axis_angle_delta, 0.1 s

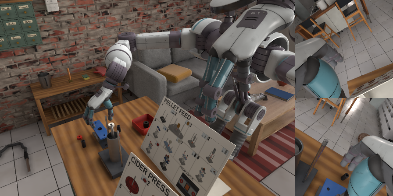R 787 -98 166, 1 1 -100, 100 5 1, 73, tips 21 11 153, 34 104 155, 9 105 155. L 679 524 576, 0 0 -100, -98 -19 0, 119, tips 21 14 152, 30 -130 154, 6 -130 154. Base. Camera 989 773 793, -40 -76 -51, -87 48 -3

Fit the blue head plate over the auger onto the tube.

right position: 0.2 -3.8 -1.8; rotation: 0.20 0.96 -0.20 0.1; gripper: 7.3; thumb: 0.0 0.0 0.0; index: 0.0 0.0 0.0; middle: 0.0 0.0 0.0
left position: 0.0 0.0 0.0
base: 0.0 0.0 0.0
